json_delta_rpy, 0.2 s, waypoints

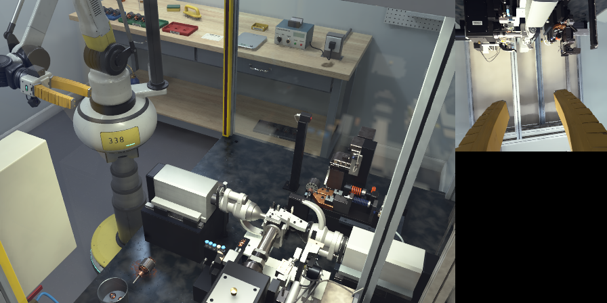R 433 -102 536, 58 80 -17, -82 56 -13, 66. Camera 1570 -62 1145, -76 27 -60, 32 95 2

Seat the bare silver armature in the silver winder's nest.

{"arm": {"position": {"x": 39.7, "y": 29.9, "z": -2.0}, "rotation": {"roll": -14.1, "pitch": -6.9, "yaw": 5.9}, "grip": 0.23}}
